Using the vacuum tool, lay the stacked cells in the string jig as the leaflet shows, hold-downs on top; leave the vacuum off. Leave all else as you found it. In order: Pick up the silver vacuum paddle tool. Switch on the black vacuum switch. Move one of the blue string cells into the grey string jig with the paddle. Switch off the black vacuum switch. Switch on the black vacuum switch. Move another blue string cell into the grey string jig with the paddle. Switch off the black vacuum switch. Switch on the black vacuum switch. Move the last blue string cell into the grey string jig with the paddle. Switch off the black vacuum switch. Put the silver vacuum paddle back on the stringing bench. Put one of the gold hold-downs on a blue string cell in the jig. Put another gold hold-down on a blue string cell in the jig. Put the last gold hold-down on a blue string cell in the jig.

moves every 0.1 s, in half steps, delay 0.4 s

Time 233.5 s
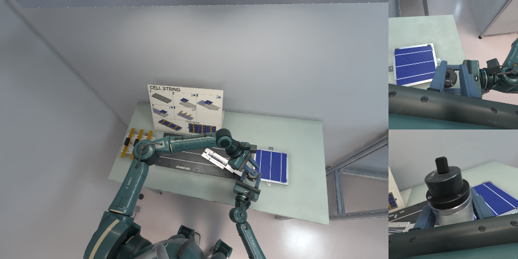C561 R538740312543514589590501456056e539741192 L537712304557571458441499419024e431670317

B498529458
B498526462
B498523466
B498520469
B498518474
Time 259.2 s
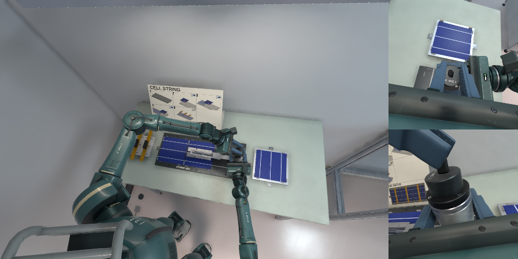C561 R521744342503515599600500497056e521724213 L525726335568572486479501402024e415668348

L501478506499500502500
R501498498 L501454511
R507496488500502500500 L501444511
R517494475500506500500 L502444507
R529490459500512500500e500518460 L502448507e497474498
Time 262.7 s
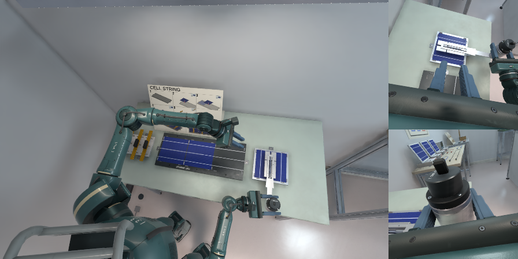C561 R561742275599515497498500400056e484744205 L526705335568572485479500402024e413658348

hold
hold
hold
hold
hold
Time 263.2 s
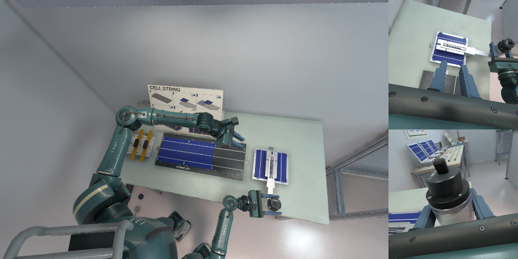C561 R561742275599515497497500400056e484744206 L526705335568572485479500402024e413659348

hold
R500508500501500498500
R500516500
R500514500
R499508502
R499504502
hold
R500500500
R500498500
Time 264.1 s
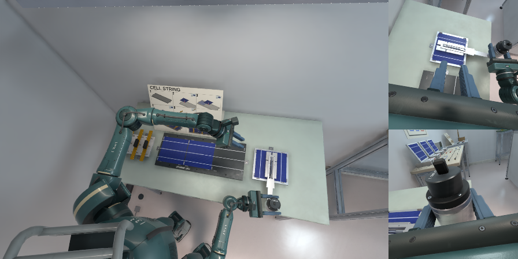C561 R561745275599514497497500400056e484744205 L526705335568572485479500402024e413659348

R500494500
R500486500
R500474500
R500468500
R500478500
R500492500501500498500
hold
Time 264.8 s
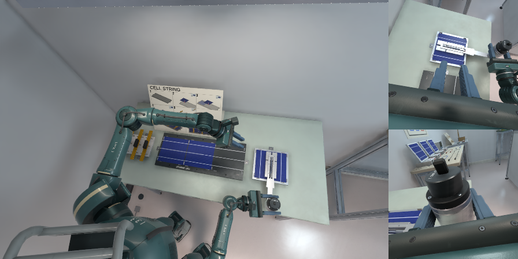C561 R561744276599514497497499400056e484744206 L526705335568572485479500402024e413659348

hold
R499494494503492500500
R500488490503486500500
R501486488501480498500
R506486492501474498500
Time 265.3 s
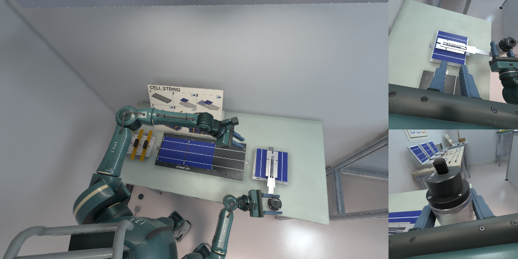C561 R562740276599514497497499400056e485743206 L526705335568572485479500402024e413659348

R512488501501468498500
R517490511501464498500
R521492519501462498500
R523494523502462501500
R523496530502464501500
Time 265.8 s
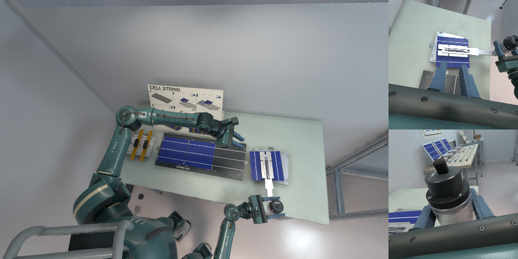C561 R562738274598514516516500401056e486745196 L526705335568572485479500402024e413659348

R520496536501464498500 L500500500
R518498542500462500500 L511500499
R518498546502462501500 L524502495
R514498551502462501500 L537502491
R510500556500462500500 L547500488
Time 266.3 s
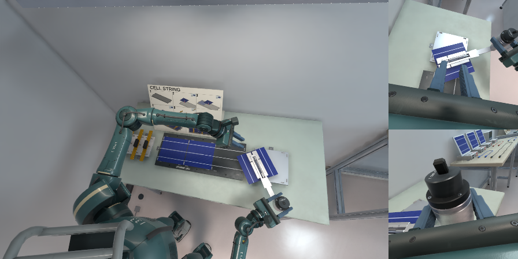C561 R568737280586514549549500413056e498741182 L526705335568572485479500402024e413659348

R506498558500462500500 L555500487
R504498561502462501500 L563502487
R499500564502464501500 L565502487500500497500
R492502570500464500500 L565502487e561504466
R486502575500462500500 L564504489e562508462
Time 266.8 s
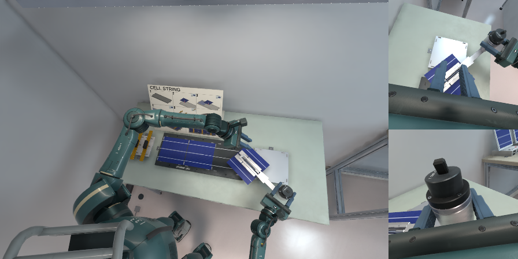C561 R572737294563514577577499437056e514733179 L535705333568572485479500402024e421659346

R483502578500462503500 L565500487500498500500e565510454
R476506580500464503500 L563506487
R470510583499466502500 L560510488
R467512576500472500500 L542520492
R468514561500480500500 L525526494500498497500
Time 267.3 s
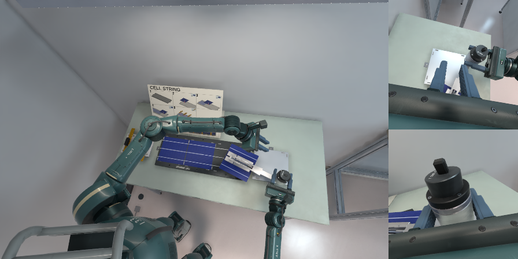C561 R570738312532513594595499468056e529721188 L553706329568571485479500402024e438662337

R474514543499488502500 L511524499
R484506528500492503500 L503516500501500498500
R493502512 L500508500
R498500503
R498498499499500502500
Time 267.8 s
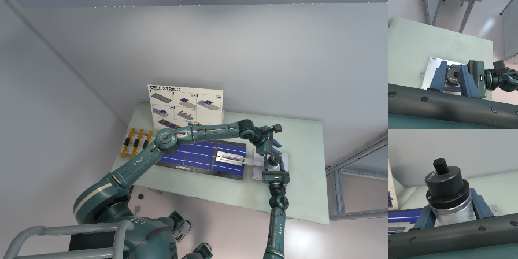C561 R562741332506514599600499494056e534713208 L565711327569571485480500402024e452668325

R498498499 L498500499
hold
hold
hold
R502506501 L498524499
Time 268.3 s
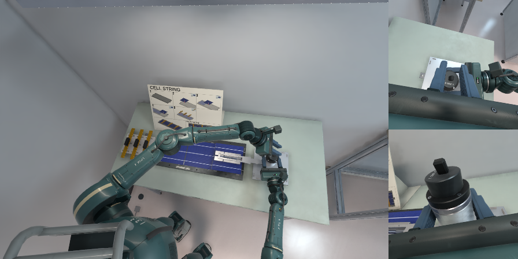C561 R561742334503514599600500497056e533713212 L565713327569571486479500402024e452669325

R502514501 L497550498503500500500
R500516503500500503500 L498558499
R499510502 L500550500
R500508500 L500538500
R500508497 L500528500
L499516504
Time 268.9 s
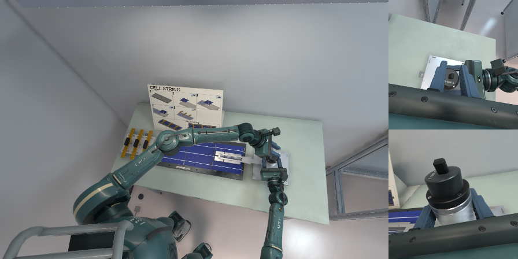C561 R561744334503514599600500497056e532713213 L564718327569571486479501402024e452672325

R500500500 L500506507
L502500514
L505500519
hold
L500500503500500500500
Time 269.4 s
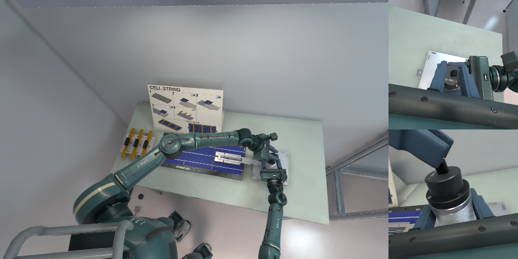C561 R561746334503514599600501497056e531714214 L564728327569571486479501402024e453678324

L498500493
L495500486
L497500488
L499498494
Le500492500
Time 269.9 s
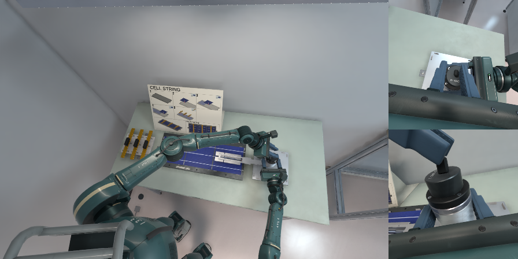C561 R561746335503515599600501497056e531714215 L565728329569571486479501402024e454679322

hold
hold
L499490494500500500506
L495478494499500502500
L476464509498496503500
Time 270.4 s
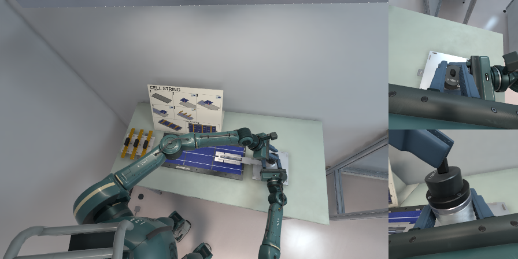C561 R561746334503514599600500497056e531714214 L564728328569571486479501402024e453678323

L453456525498490506500
R497490500 L434454537497484508500
R497482498 L423458545496482509500e433440555
R497474490500504500500e514492475 L414470550496480509500e427446550
R492472481502510501500e512498461 L410484552496478512500e425458546
